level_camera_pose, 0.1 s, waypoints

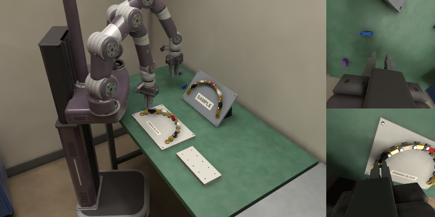R -70 836 1191, 0 100 -1, 88 0 -47, 10. L 68 798 1459, 0 100 0, -77 0 -64, 26. Base. Camera 1753, 0 59 81, 100 -1 0
R483709548500600499588500453010 L517700615500600500423500436026 B500500500

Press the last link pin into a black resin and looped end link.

R483711548500600499588500453000
